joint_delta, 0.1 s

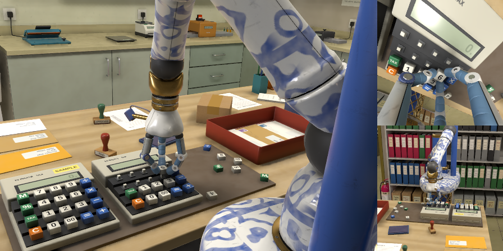R joints -49 38 -46 116 40 44 60, 462 84 75, 0 0 -100, 14 -99 0, 19, tips 0 -16 145, 16 9 146, -16 9 146. Torso joints 531. Base. Camera -241 437 487, 80 -48 -36, -49 -87 6

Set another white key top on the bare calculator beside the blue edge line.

R507506508501508492496485t500504498i492497496m508497496 B500500500
